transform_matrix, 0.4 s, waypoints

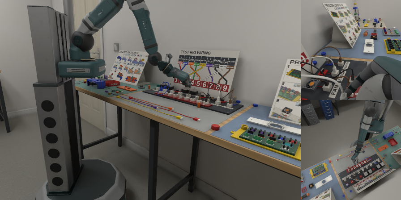R 631 -64 101, 54 43 -72, 59 -80 -3, 0, tips 15 36 125, 16 58 126, 7 45 63. Base. Camera 352 -1050 297, 7 96 -27, 100 -7 3
matrix: 0.593 0.594 0.544 0.631 0.411 -0.804 0.430 -0.064 0.693 -0.031 -0.721 0.101; gripper: 0.000; thumb: 0.015 0.036 0.125; index: 0.016 0.058 0.126; middle: 0.007 0.045 0.063
base: 0.000 0.000 0.000

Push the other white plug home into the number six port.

matrix: 0.581 0.598 0.553 0.632 0.420 -0.801 0.426 -0.065 0.698 -0.016 -0.716 0.098; thumb: 0.016 0.045 0.122; index: 0.018 0.048 0.123; middle: 0.007 0.044 0.064
